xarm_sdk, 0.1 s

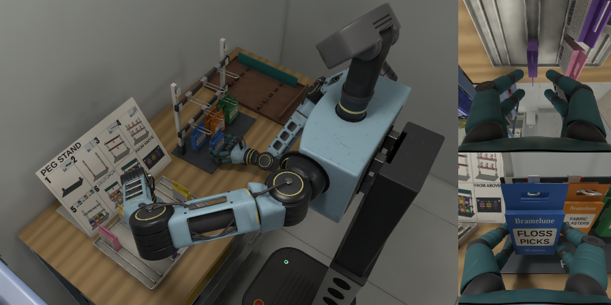R 511 -105 860, 98 5 -21, 5 -100 0, 65, tips 19 -40 131, 19 41 131, -19 41 131, -19 -40 131. L 417 313 925, -26 0 -96, -2 -100 1, 33, tips 19 25 131, 19 -24 131, -19 -24 131, -19 25 131. Base. Camera -84 669 2015, 36 -52 -77, -82 -58 0
right.set_servo_cartesian([510.8, -104.7, 859.7, 179.2, -77.6, 3.7])
right.set_gripper_position(492)
right.move_thumb(18.5, -39.9, 131.1)
right.move_index(18.6, 40.9, 131.4)
right.move_middle(-18.6, 40.8, 131.1)
right.move_ring(-18.6, -40.1, 131.4)
left.set_servo_cartesian([416.5, 313.1, 925.5, 179.6, 15.4, -1.4])
left.set_gripper_position(249)
left.move_thumb(18.6, 24.6, 130.9)
left.move_index(18.6, -24.3, 131.2)
left.move_middle(-18.6, -24.2, 131.2)
left.move_ring(-18.6, 24.9, 131.4)
base.move(0.0, 0.0, 0.0)

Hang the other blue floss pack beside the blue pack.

right.set_servo_cartesian([511.0, -104.7, 859.8, 179.2, -77.6, 3.7])
right.set_gripper_position(379)
right.move_thumb(18.5, -34.2, 130.9)
right.move_index(18.6, 31.0, 131.1)
right.move_middle(-18.6, 30.9, 131.1)
right.move_ring(-18.6, -30.4, 131.0)
left.set_servo_cartesian([415.5, 318.1, 922.2, 180.2, 15.3, -1.1])
left.set_gripper_position(247)
left.move_thumb(18.6, 24.8, 130.9)
left.move_index(18.6, -24.4, 131.1)
left.move_middle(-18.6, -24.3, 131.1)
